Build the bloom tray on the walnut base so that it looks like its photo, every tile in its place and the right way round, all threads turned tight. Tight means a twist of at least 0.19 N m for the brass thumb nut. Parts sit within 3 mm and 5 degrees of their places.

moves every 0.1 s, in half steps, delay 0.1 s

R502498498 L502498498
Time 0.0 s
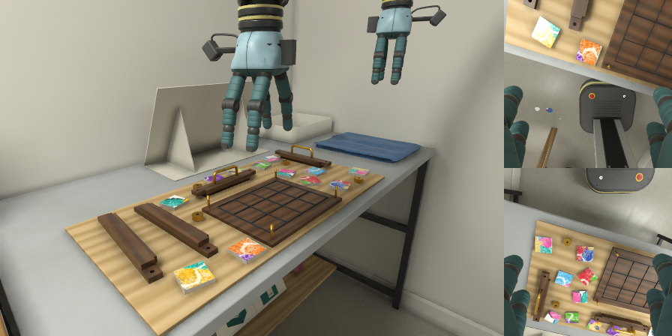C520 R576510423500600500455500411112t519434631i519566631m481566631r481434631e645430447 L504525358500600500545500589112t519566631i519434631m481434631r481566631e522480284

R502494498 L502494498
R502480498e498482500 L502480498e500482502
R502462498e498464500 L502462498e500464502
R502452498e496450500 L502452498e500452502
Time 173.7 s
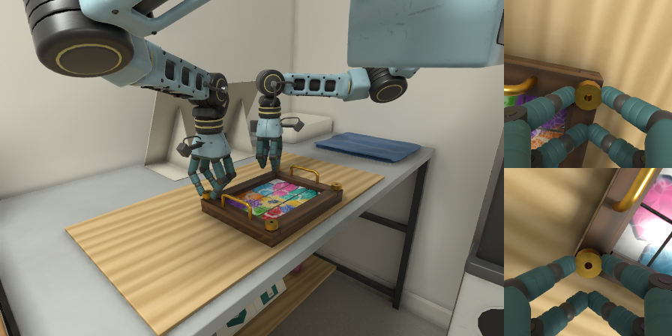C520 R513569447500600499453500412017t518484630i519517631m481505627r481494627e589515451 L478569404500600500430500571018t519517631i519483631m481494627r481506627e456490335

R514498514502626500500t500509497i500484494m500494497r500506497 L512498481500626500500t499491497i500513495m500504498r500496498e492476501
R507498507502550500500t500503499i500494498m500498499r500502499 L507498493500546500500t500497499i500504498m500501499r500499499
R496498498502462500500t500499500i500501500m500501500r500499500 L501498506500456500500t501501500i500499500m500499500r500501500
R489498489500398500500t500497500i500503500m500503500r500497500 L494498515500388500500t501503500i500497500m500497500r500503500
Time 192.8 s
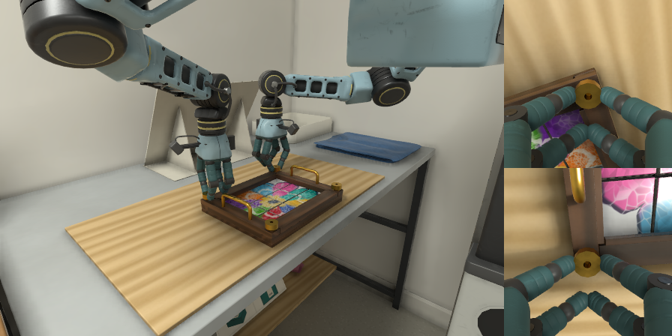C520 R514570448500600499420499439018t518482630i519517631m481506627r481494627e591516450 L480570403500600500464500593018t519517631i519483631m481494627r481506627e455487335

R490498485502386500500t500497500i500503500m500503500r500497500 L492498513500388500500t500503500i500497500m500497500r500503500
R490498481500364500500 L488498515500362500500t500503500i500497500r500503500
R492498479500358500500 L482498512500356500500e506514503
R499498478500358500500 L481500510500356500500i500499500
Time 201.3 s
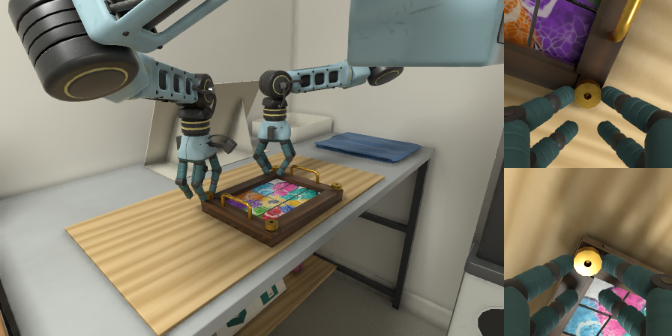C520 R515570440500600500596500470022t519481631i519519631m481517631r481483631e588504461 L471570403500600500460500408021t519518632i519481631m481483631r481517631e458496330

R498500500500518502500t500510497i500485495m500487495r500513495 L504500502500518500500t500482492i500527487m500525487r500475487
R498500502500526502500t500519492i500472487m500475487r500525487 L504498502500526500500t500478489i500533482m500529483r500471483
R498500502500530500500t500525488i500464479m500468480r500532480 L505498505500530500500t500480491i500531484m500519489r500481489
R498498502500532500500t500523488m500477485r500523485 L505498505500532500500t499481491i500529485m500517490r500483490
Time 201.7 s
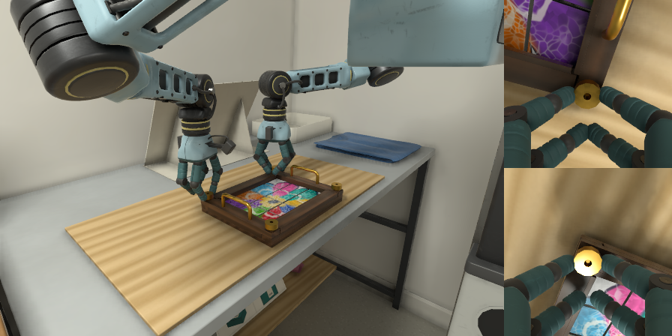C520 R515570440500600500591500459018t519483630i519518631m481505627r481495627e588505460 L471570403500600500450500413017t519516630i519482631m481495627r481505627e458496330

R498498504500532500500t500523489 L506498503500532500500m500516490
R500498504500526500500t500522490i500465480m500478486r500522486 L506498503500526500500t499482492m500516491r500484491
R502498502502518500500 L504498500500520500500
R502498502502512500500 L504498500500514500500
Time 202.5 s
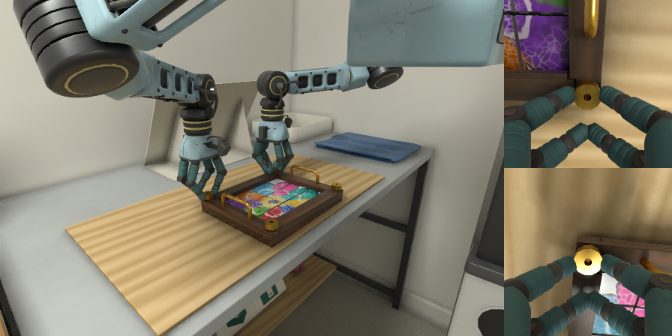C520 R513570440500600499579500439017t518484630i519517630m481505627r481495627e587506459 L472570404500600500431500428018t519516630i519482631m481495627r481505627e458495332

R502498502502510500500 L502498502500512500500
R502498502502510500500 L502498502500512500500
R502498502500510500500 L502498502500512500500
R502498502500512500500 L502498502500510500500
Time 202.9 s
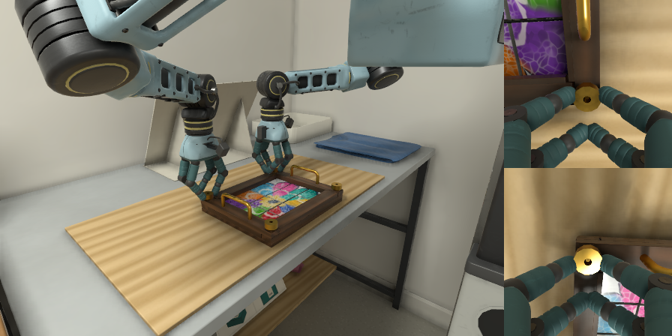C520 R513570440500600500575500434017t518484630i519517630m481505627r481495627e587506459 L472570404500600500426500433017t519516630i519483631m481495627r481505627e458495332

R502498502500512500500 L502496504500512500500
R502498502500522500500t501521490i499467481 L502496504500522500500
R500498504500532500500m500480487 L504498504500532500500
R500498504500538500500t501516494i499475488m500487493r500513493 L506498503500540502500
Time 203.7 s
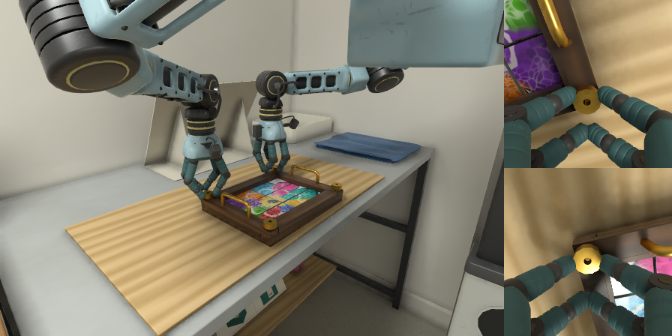C520 R512570442500600500551500414017t519483630i519516630m481505627r481495627e587509457 L474570405500600500409500459016t520515630i519483630m481495627r481505627e457494333

R502498500500514500500t500520491i499470484m500481489r500519489 L504498502502516500500i501528486
R502498500500514500500t500521491i499469483m500480488r500520488 L504498500502516500500i501528486
R502498500500514500500i499469483 L504498500500516500500i502528485m500516490
R502498500500514500500i499469483r500519488 L504498500500516500500t499483493i502529485
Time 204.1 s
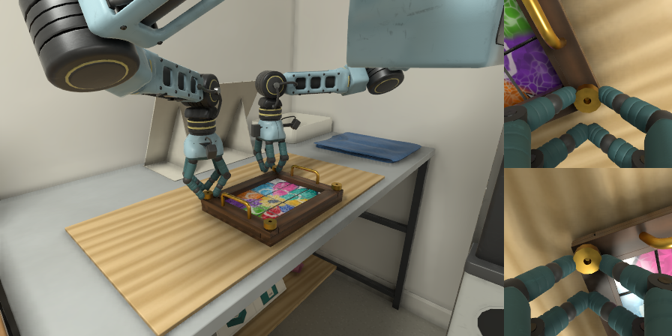C520 R512570442500600500543500409016t518483630i519516630m481505627r481495627e587509456 L474570405500600500405500468017t520516630i519483630m481495627r481505627e457494333

R502498500500514500500t500520491i499470484m500481488 L504498500500514500500i502529484r500484490
R502498500500514500500 L504498498500514500500i502529484
R502498500500514500500 L504498498500514500500i502529485
R502498500500514500500 L504498500500516500500i502528485
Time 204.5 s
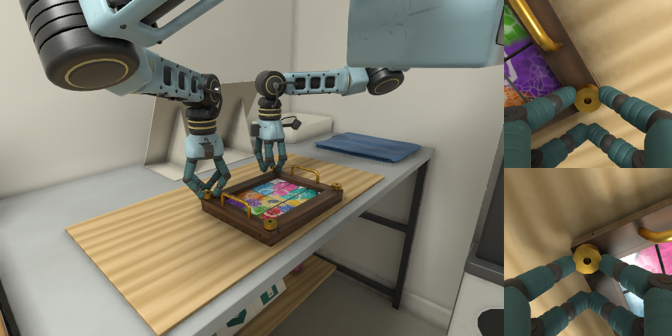C520 R512570443500600499535500406016t518483630i519516630m481505627r481495627e588509456 L474570405500600500403500475016t520516630i519483630m481495627r481505627e457494334

R502498500500516500500i499471484m500481489 L504496502500516500500i502527486m500516491
R502498502500524500500 L504498502500524500500i502526486r500484491
R502498504500534500500i499472485m500482489r500518489 L506498503500532500500i502526487m500515491
R502498504500540500500i499472485 L508496503502540500500t499484493i502525487r500485491e497488510
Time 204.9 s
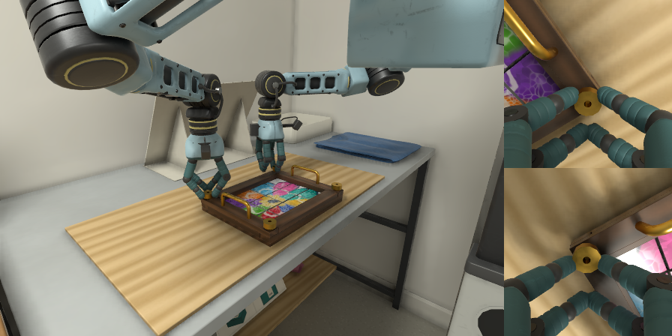C520 R512570443500600500524500403016t518483630i519515630m481505627r481495627e588510456 L475570405500600499401500487014t519515630i519485630m481495627r481505627e457493334

R502498504500542498500i499472485 L510496503502542500500i502524488m500515492
R502498504500542498500i499472485 L510496501502542500500t499485494i502523488m500514492r500486492
R502498502500542500500i499474485 L510498501500542500500t499486494i502522488
R504498502500542500500i498474486 L510498499500542500500i502521489m500513492
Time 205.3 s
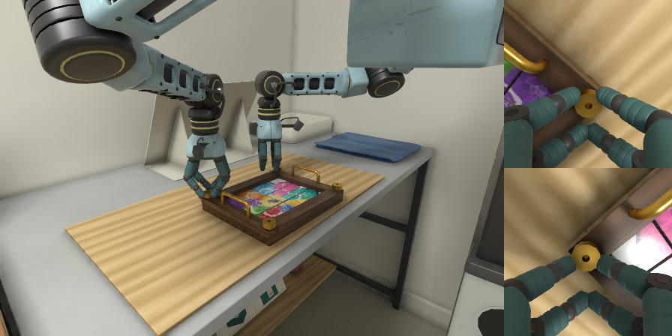C520 R512570445500600500502500400015t518483630i519514630m481505627r481495627e588511455 L476570405500600500400500509012t519514630i519486629m481495627r481505627e457492335

R504498502500542500500t501519492i498475487 L510496501500542500500i502520490m500513493r500487493
R504498502500544500500t501519492i498478488m500483490r500517490 L510496501500542500500t500486495i502518492m500514493r500485493
R505498505500544500500t500509497i500488495m500484492r500516492 L508496499500542500500t500492497i500511495r500486493
R505500505500544500500t500508497i500491496m500487493r500513493 L510498499500544500500t500494498i500509497m500512495r500488495
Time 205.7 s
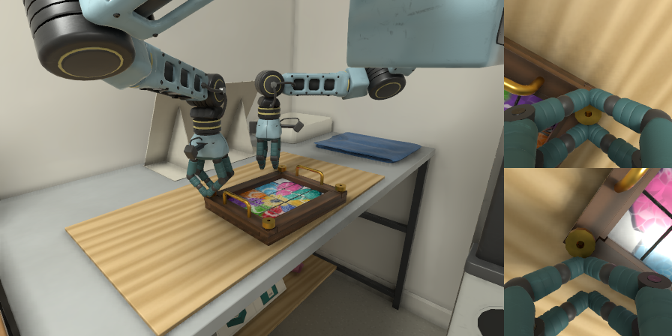C520 R512570445500600500477500403000t518492627i519503625m481505627r481495627e588512454 L477570405500600500406500533000t518507627i519495625m481494627r481505627e456491335

R507500507500542500500t500495503i500507504m500504502r500496502 L510498497500544500500t500496499i500506498m500509496r500491496
R507502505500540500500t501495504i500510505m500508504r500492504 L510498497500542500500t500498500i500502500m500505498r500495498
R509502505500528500500t501495503m500507503r500493503 L508498499500528500500t500500501i500500501m500503499r500498499
R508504501500516500500t501495503 Lt500501501i500498502m500500501r500500501
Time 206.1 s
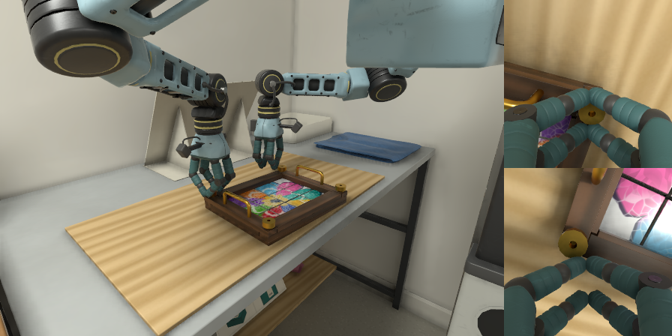C520 R512569446500600500451500413002t518491629i519509629m481510630r481490630e589514452 L478570404500600500419500559000t519507629i519494627m481494628r481506628e456490336

Rt501494503 L506500501t499502501i500497502m500499501r500502501
R508504499 Lt499503501i500497502m500498501r500502501
R504500500t501494502 L504498500t499506502i500494502m500494502r500506502
R504500500t502494502 Lt499507502i500495502
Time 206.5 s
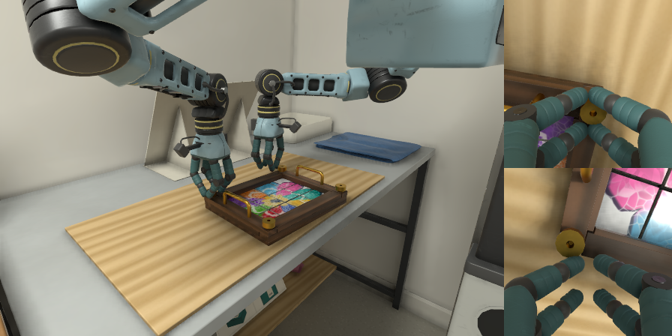C520 R512569447500600500447500415007t518489631i519513631m481513631r481487631e588514452 L478570404500600500421500561000t519508629i519492629m481492629r481508629e456490336

Lt499507502
hold
Rt501496501 Lt500502501
hold
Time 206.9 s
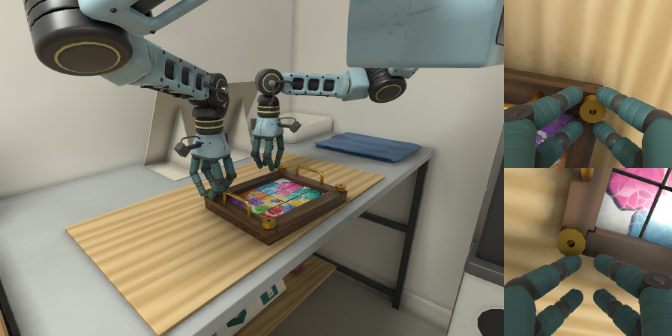C520 R511569447500600499447500415010t519487632i519513631m481513631r481487631e588514452 L478570405500600500421500561012t518515631i519487631m481487631r481513631e456490336

Lt500499500
Lt500498499
R506500501 L502498498t500497499
R506494501t500497500 L502492498
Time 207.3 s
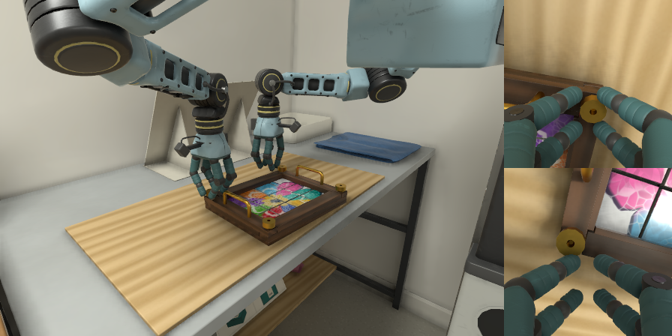C520 R511569447500600499447500415011t519486632i519513631m481513631r481487631e588514452 L478570405500600500421500561011t518515631i519487631m481487631r481513631e456490336

R504488498t500490500i500507500m500507500r500493500 L502486498t500506499i500492500m500492500r500508500
R504478498t500483499i500512500m500512500r500488500 L502476498t500513499i500488500m500488500r500512500
R504470498t500484499r500489500 L502468498
R502460500t500492499 L502460500t500506500
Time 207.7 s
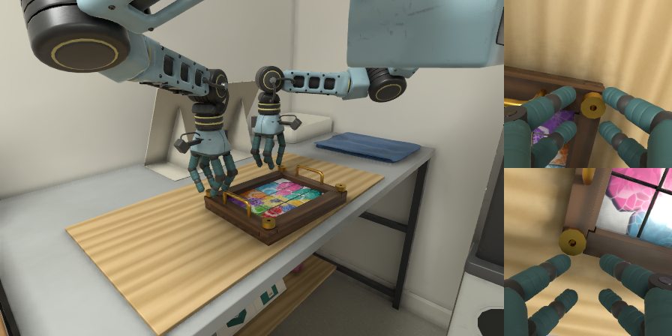C520 R512566447500600500447500415034t519471631i519522631m481522631r481478631e589513453 L478566404500600500421500561031t518525630i519478631m481478631r481522631e455489335

R502458500t500502500 L502460500t500500501
R500470500t500505500 L500470500
Rt500505500
hold
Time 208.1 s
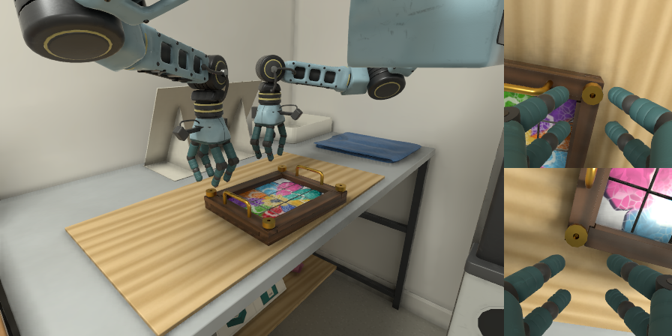C520 R512561447500600500447500415035t519474631i519525631m481525631r481475631e588512454 L478561405500600500421500561033t518525631i519475631m481475631r481525631e454486334

hold
R502498498500496500500 L502500500500498500500
R505498495500482500500 L502500504500486500500
R509500491502462500500 L503500512500470500500
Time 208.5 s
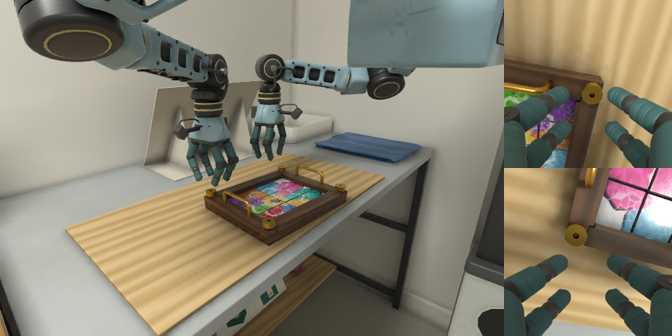C520 R512560447500600499448500414034t519475631i519525631m481525631r481475631e588512454 L478561405500600500421500561033t518525631i519475631m481475631r481525631e454486334

R514500487502430500500 L502500516502454500500
R518500486502402500500 L502500518502448500500
R518500486500378500500 L502500516500452502500
R520502484500366500500 L500500514500462500500
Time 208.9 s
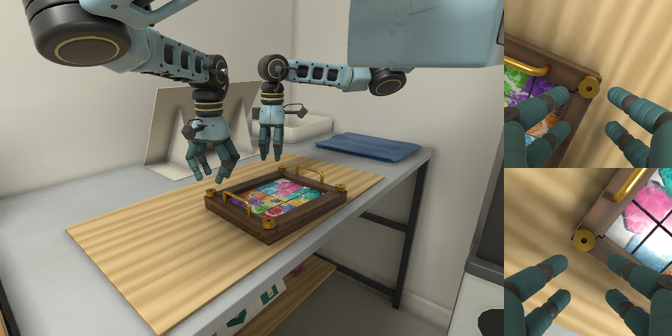C520 R515561445500600501500501400034t519475631i519525631m481525631r481475631e590509457 L478561408500600500406500535033t518525631i519475631m481475631r481525631e456488337

R518500484500364500500
R518500484500370500500
R516500484500386498500
R516500488500404498500 L502498498
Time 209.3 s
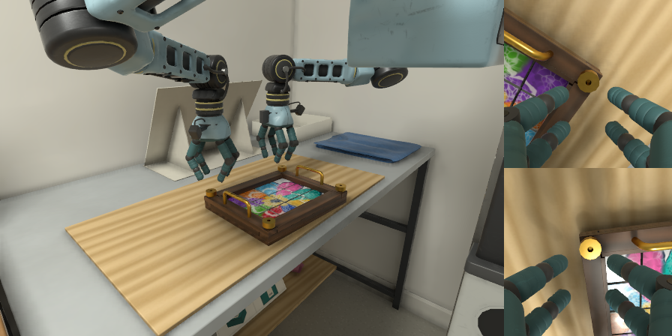C520 R517561442499600501565501424034t519475631i519525631m481525631r481475631e591505460 L478561409500600500403500526033t518525631i519475631m481475631r481525631e456489338

R514500487498430500500
R511500491498452500500
R507500495500474500500
R504500496500488500500
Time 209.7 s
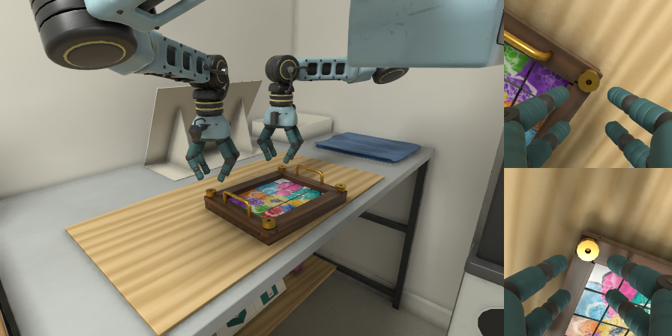C520 R519561441500600500590500456034t519475631i519525631m481525631r481475631e593503462 L478561409500600500403500526033t518525631i519475631m481475631r481525631e456489338

hold
hold
hold
R500506498t500502500i500496499m500497500r500503500 L500508498500498502500t500499500i500501500m500501500r500499500
R500516498t500505499i500491498m500492498r500508498 L500516498
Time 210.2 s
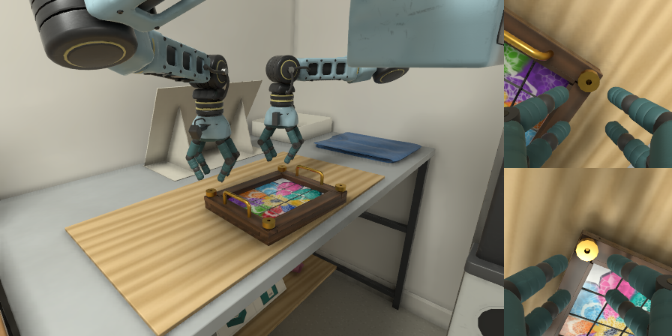C520 R519561441500600500591500459033t519475631i519524631m481524631r481476631e593502462 L478561409500600500403500526033t518525631i519475631m481475631r481525631e456489338

R500526498t500501500i500497500m500498500r500503500 L500526498
R502530498i500503501m500502501r500498501 L500530500
R502530498i500505501m500504501r500496501 L500530500
R500526498t500505501i500496501m500496501r500504501 L502528498t500493500i500506500m500506500r500494500
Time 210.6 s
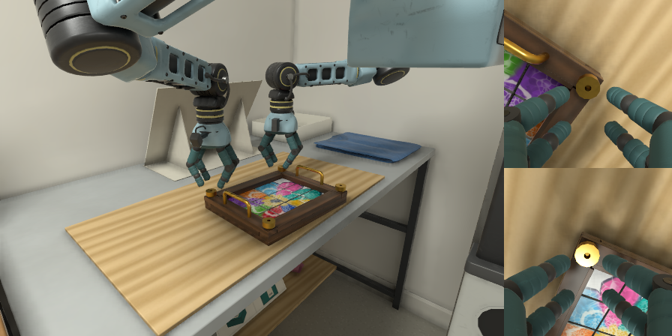C520 R519566441500600500591500459029t519477631i519522631m481522631r481478631e593504462 L478566409500600500403500525032t518524631i519476631m481476631r481524631e457490338

R500522498t500510500i500495500m500494500r500505500 L502522498t500497500i500502500m500502500r500498500
R500516498t500507500i500495500m500495500r500505500 L500516498t500493498i500510498m500510498r500490498
Rt499500500i500494500m500495500r500506500 L500508498t500494500i500505500m500505500r500495500
Rt500501500i500499500m500497500r500503500
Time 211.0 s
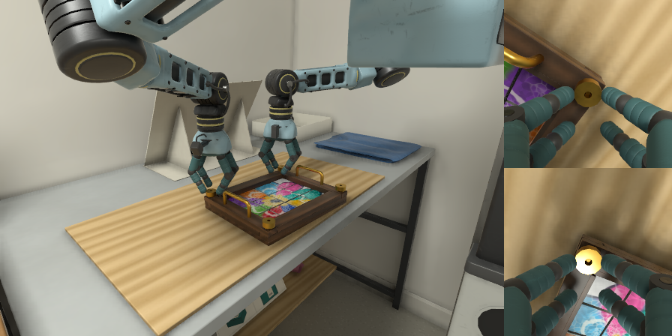C520 R519569440500600500591500459021t519482631i519519632m481517631r481483631e592505461 L478570409500600500403500525020t518518631i519481631m481483630r481517630e458492339

Rt500507498i500491497m500492497r500508497 Lt500501500i500499500m500503501r500497501
Rt500514495i500483493m500485493r500515493 Lt500496498i500505498m500503499r500497499
Rt500517493i500477489m500480490r500520490 Lt500490496i500514495m500511495r500489495
Ri500478490m500485493r500515493 Lt500485494i500521491m500518491r500482491
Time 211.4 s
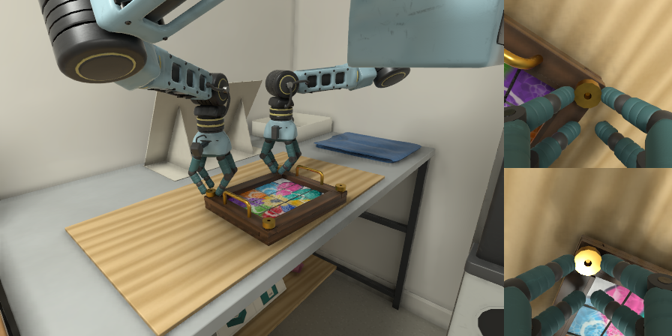C520 R519570440500600500591500459018t519483631i519517631m481507627r481493628e592505461 L478570409499600500403500525020t518517631i519481631m481486630r481514630e458492339

Rt500517494i500477490 Lt500484493i500523490m500517491r500482491
Rt500518492i500474488m500487493r500513493 L502498498500502500500t500482493i500526488m500515493r500485493
R502500500500506500500t500519492i500473487m500485492r500515492 L502498498500508500500t501480491i500531484m500518490r500482490
R502500500500514500500m500486492r500514492 L504498498500514500500t501479490i500532483m500518489r500482489
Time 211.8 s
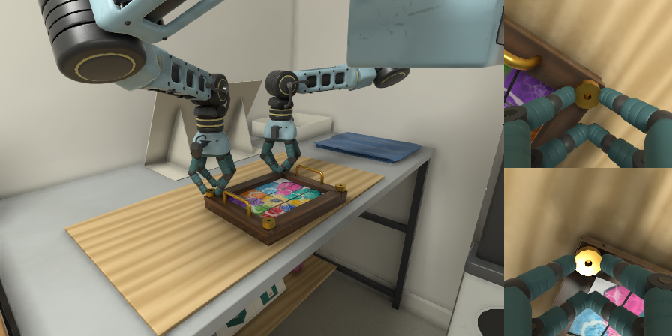C520 R519570441500600500591500458017t519484631i519517631m481505627r481494627e592505461 L478570409500600500404500527017t518516630i519482631m481495627r481505627e458492339

R500500500500518500500 L504498496500518500500i500531484m500518489
R500500500500520500500 L504498496500518500500t500480491m500517490
R500500500500520500500 L504498496500518500500
R500498500500520500500 L506498497500520500500i500530484r500483490
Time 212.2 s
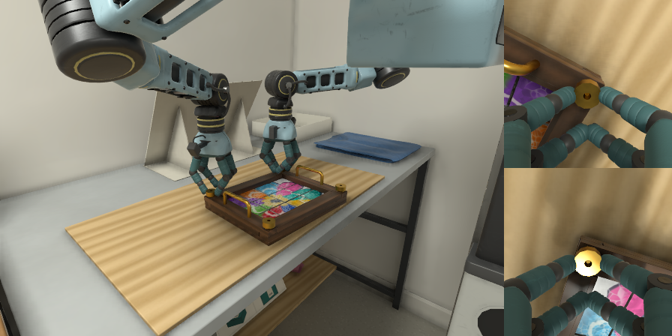C520 R519570441500600500586500450017t519484631i519517631m481505627r481495627e592505460 L478570409500600500407500536017t519516630i519483631m481495627r481505627e458492339

R500498500500520500500 L506498497500520500500
R500500500500522500500 L504498496500522500500
R500500500500522500500 L504498496500520500500
R500500500500520500500 L504498496500520500500
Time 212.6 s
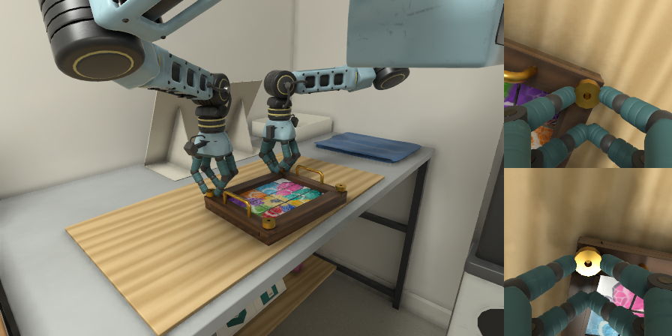C520 R518570441500600500579500438017t518484631i519517631m481505627r481495627e592506460 L479570409500600500412500548017t519516630i519483630m481495627r481505627e458492339

R500498500500520500500 L504498496500520500500
R500498502500520500500 L504498496500520500500t499481492i501529485m500516491r500484491
R500500500500516500500 L504498496500518500500
R502500500502512500500 L504498496500514500500
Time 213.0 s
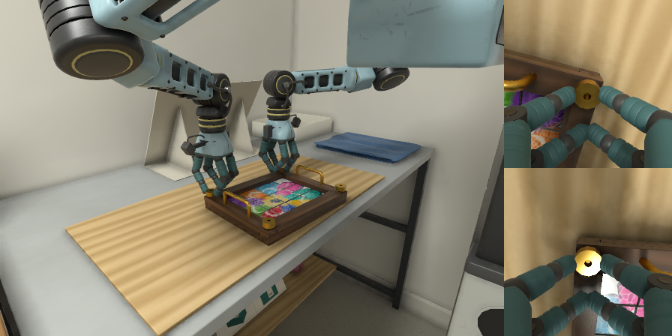C520 R518570442500600500572500431017t518484631i519517631m481505627r481495627e592507459 L479570409500600500418500557017t520516630i519483630m481495627r481505627e458491339

R502500500502508500500 L504498496500510500500
R502498500500508500500 L504498496500508500500
R502498500500508500500 L504498498500508500500
R502498500500508500500 L504498498500508500500i501529486
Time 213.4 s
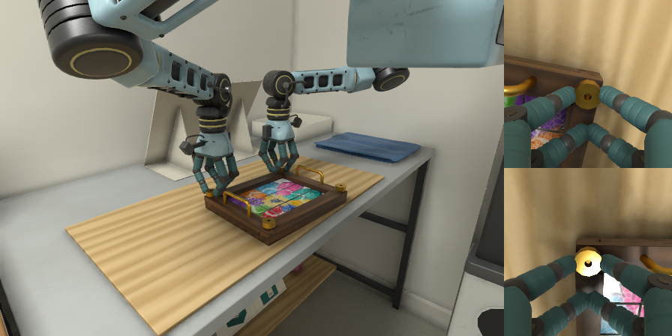C520 R518570442500600500568500427017t518484631i519517631m481505627r481495627e592507459 L479570408500600500421500561017t520516630i519483630m481495627r481505627e457491339

R502500500500506502500 L504498498500508500500i501529486
R502500498500506502500 L504498496502508500500i502529486
R502498500500508500500 L502498496502508500500i502529485
R502498500500508500500 L502500498500508500500t498481492i502528486m500515491
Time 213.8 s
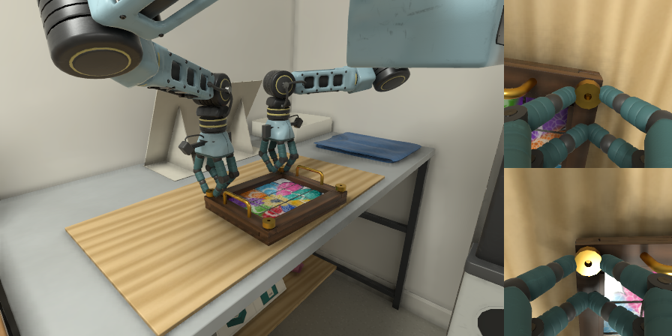C520 R517570442500600500565500424017t518484631i519517631m481505627r481495627e592507459 L480570408500600500423500564017t520516630i519483631m481495627r481505627e457491339

R502500500500508500500 L502500498500508500500i502528486r500485491
R502500500500508500500 L504498498500508502500i502528486
R502498498500498500500 L502498498500498500500i502528486
Li502528486
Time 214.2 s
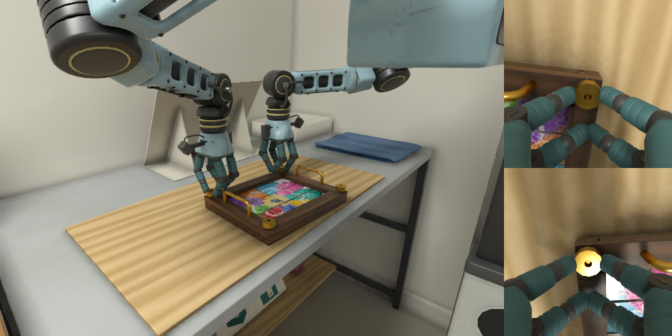C520 R517570442500600500562500422017t518484631i519517631m481505627r481495627e592507459 L480570408500600500425500566017t519516631i519483631m481495627r481505627e457491339

Li502528486
Li503528486
Li503528485
R502498498500504500500 Li503528485
R502500500502510500500t500518493i499474487m500487493 Li503528486
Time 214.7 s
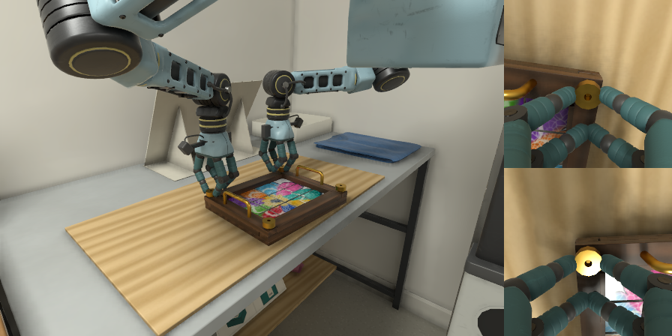C520 R517570442500600500564500423017t518484631i519517631m481505627r481495627e592507459 L479570408500600500424500565017t519516631i519483631m481495627r481505627e457491339

R502500500502516500500i499474487 Li503528486
R502500500500518500500i499474487 Li503528485
R502498500500520500500i499474487r500513493 Li503528485
R500498502500520500500i499474487 Li503528485
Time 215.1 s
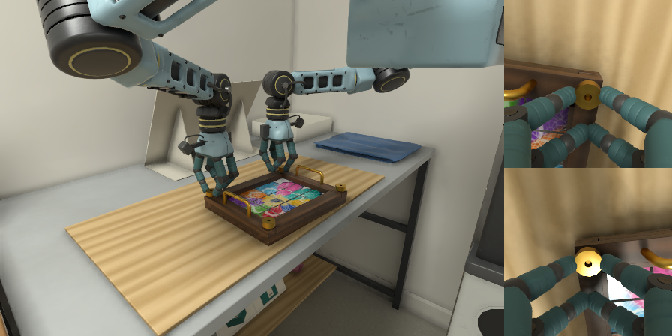C520 R517570442500600500557500418017t518484631i519517631m481505627r481495627e592508458 L479570408500600500424500565017t519516631i519483631m481495627r481505627e457491339

R500498502500520500500i498474488 Li503528485
R500500500500520500500t501517493i498474488 Li503528485
R502498500500522500500i498474487 Li503528485
R502498502500522500500i498475488m500488494 Li503528485
